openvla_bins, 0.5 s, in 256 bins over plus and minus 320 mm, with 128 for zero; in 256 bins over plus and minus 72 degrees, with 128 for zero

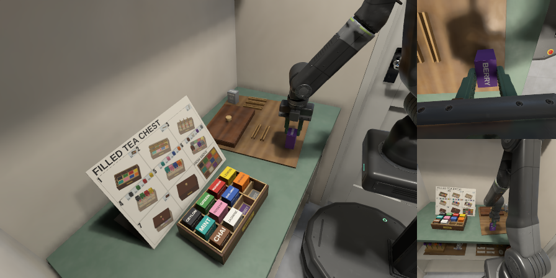R 324 -30 879, 10 76 64, 90 20 -39, 33. Base. Camera 667, -11 -76 -64

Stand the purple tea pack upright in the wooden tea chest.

115 112 97 125 102 106 54 128 128 128
